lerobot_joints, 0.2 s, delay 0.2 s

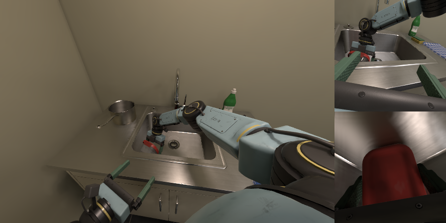R joints 72 28 -118 41 -45 60 67, 518 -265 67, -13 38 -92, -94 -33 0, 97. L joints 15 25 -57 122 -147 24 -6, 324 -102 279, 37 -92 -12, -93 -37 0, 110. Torso joints 372. Camera 91 -54 683, 66 -51 -56, -61 -79 0
{"right_j1.pos": 71.9, "right_j2.pos": 27.7, "right_j3.pos": -118.0, "right_j4.pos": 41.2, "right_j5.pos": -45.0, "right_j6.pos": 60.3, "right_j7.pos": 67.4, "right_grip.pos": 89, "left_j1.pos": 14.9, "left_j2.pos": 24.7, "left_j3.pos": -57.4, "left_j4.pos": 121.9, "left_j5.pos": -146.7, "left_j6.pos": 23.8, "left_j7.pos": -6.0, "left_grip.pos": 100, "t1.pos": 372.1}

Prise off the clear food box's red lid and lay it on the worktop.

{"right_j1.pos": 72.6, "right_j2.pos": 28.3, "right_j3.pos": -118.1, "right_j4.pos": 42.3, "right_j5.pos": -45.2, "right_j6.pos": 60.4, "right_j7.pos": 67.9, "right_grip.pos": 82, "left_j1.pos": 14.9, "left_j2.pos": 24.7, "left_j3.pos": -57.4, "left_j4.pos": 121.9, "left_j5.pos": -146.7, "left_j6.pos": 23.9, "left_j7.pos": -6.0, "left_grip.pos": 100, "t1.pos": 372.1}
